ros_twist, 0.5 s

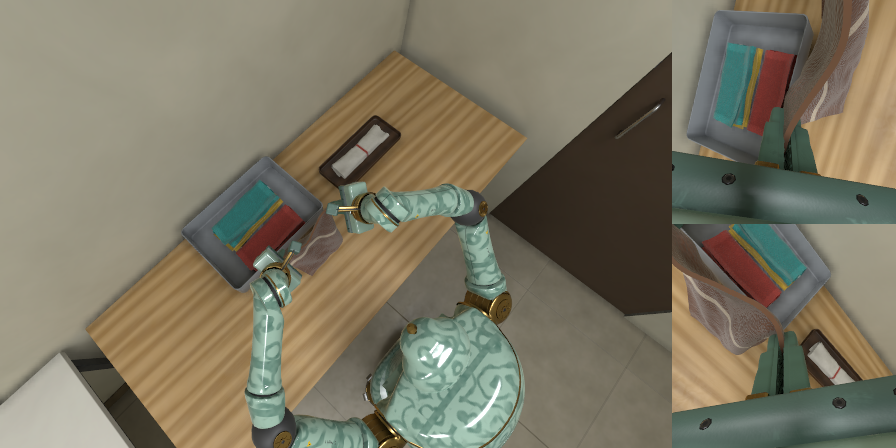R 630 -99 394, 62 10 -77, 71 -47 51, 3. L 656 77 322, 44 -38 -81, -89 -6 -45, 3. Base. Camera 393 121 1180, 24 -22 -94, -72 -69 -2

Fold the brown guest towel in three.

right_twist: {linear: {x: 0.062, y: 0.019, z: -0.033}, angular: {x: -0.33, y: -0.26, z: 0.31}}
right_gripper: {position: 0.000}
left_twist: {linear: {x: 0.029, y: 0.056, z: 0.058}, angular: {x: 0.27, y: -0.41, z: 0.23}}
left_gripper: {position: 0.002}
cmd_vel: {linear: {x: 0.000, y: 0.000}, angular: {z: 0.000}}
